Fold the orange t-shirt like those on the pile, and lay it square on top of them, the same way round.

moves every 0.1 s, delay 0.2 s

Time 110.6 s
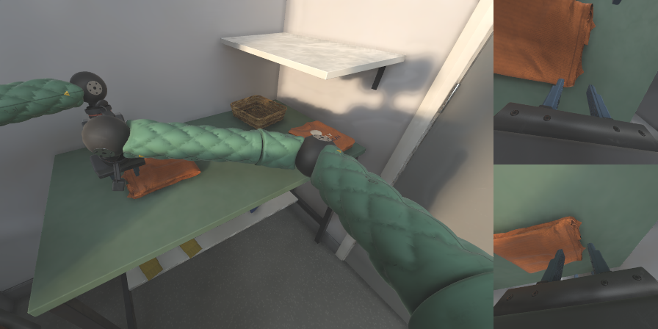C540 R411606364470588537419496442044e550582360 L390606393509598482419497442044e321544294 E503539

hold
hold
R506498502 L505498502
R511498505499500500503 L510498506499500501503
R514499508 L514498509
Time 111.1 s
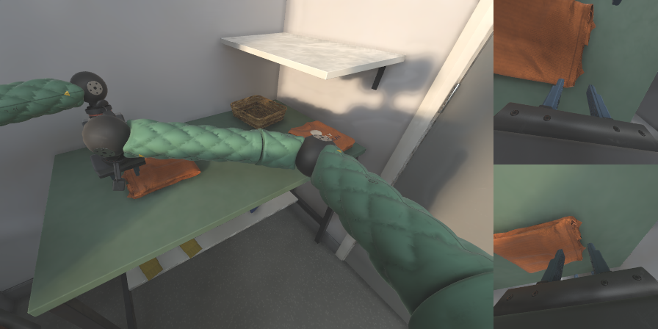C540 R411606365470588537419496442044e550582360 L391606393509598482419497442044e321544294 E503539

R515499510499500500500 L516498510500500500505
R517499511498500499500 L517498511500500500500
R520499512498500499503 L519498512
R521499513498500500500 L521498513499500501500
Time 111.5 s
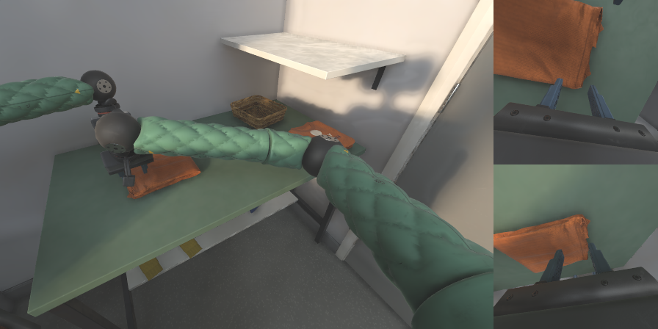C540 R416606368470588536419496442047e555583360 L396606397509598481419496442049e324543300 E503539

R522499514497500500500 L522499514499499501504e518496527
R523499514497500499500 L523499515
R524499515497500499504 L524499515499500500500
R523499515497500499500 L523499515
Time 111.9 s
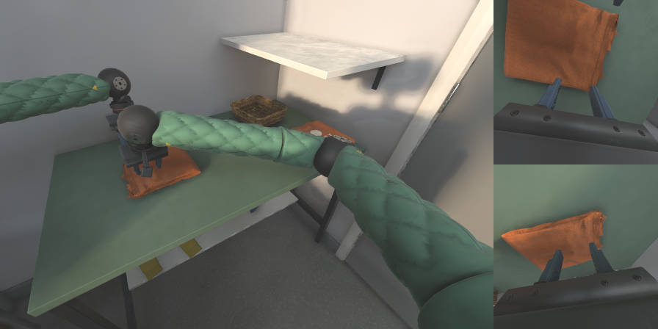C540 R425606374470590532419494442050e564583360 L404606403508598480419494442053e330541309 E503539

R524500516497500499500 L523500515499500501500
R523501515497500499500 L523501515499500501500
R522503514497500499500 L523502514499500501504
R521505513496499499500 L521504514499500501500
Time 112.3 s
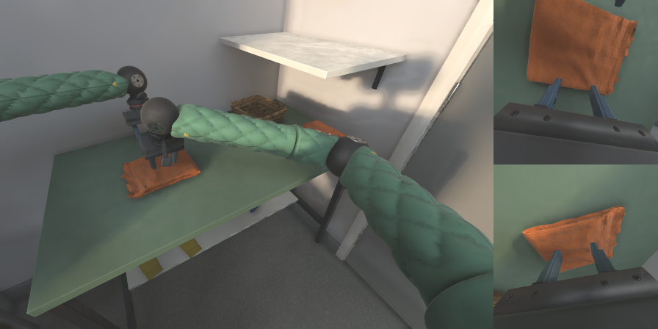C540 R435606381472592528419493442054e573584359 L414606410507597478419493442053e337540319 E503539

R520506512496499499503 L519505513e522503524
R518506511497500499500 L517506512499500500500e520502520
R517507510497500499500 L517506510499500501500
R515507508 L514506509
